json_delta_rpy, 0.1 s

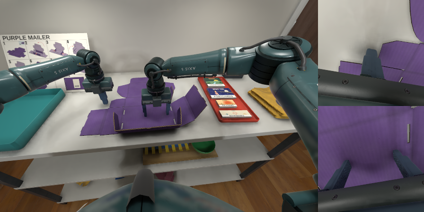R 483 -36 815, 1 0 -100, 1 -100 0, 88. L 583 208 821, 1 1 -100, 0 -100 -1, 0. Base. Head -6 42. Camera 110 -9 1191, 74 -8 -67, -10 -99 0

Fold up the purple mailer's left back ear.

{"left": {"position": {"x": 0.4, "y": -0.3, "z": -0.4}}}
